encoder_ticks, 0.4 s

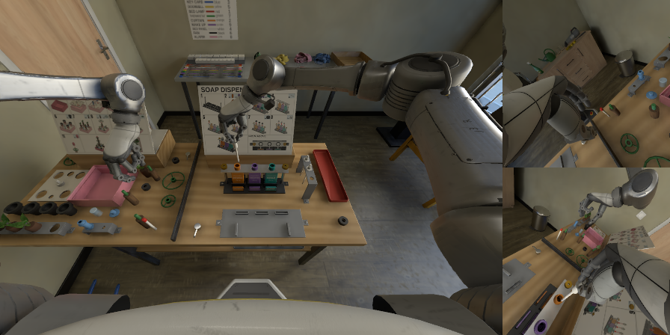R joints 90 38 -88 78 -52 51 127, 599 66 293, 0 0 -100, -11 99 0, 3, tips 17 38 134, 25 59 135, 6 55 135, -11 47 61. L joints 92 75 -106 95 -63 101 18, 469 374 272, 0 -1 -100, 98 -21 0, 42, tips 14 -21 134, 25 -80 136, 7 -79 135, -11 -44 71. Torso joints 793. Base. Head 0 50. Camera 134 4 687, 64 0 -77, 0 -100 0
3071,2479,1050,2937,1460,2631,3492,3,17,38,134,25,59,135,6,55,135,-11,47,61,3094,2903,848,3131,1331,3197,2258,42,14,-21,134,25,-80,136,7,-79,135,-11,-44,71,793,0,0,2048,2049,2617

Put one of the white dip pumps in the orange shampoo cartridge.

3064,2478,1049,2940,1455,2621,3489,0,14,47,131,24,53,133,6,52,134,-11,47,61,3094,2903,848,3130,1331,3197,2256,42,14,-22,134,25,-80,136,7,-79,135,-11,-44,71,793,0,0,2048,2050,2617
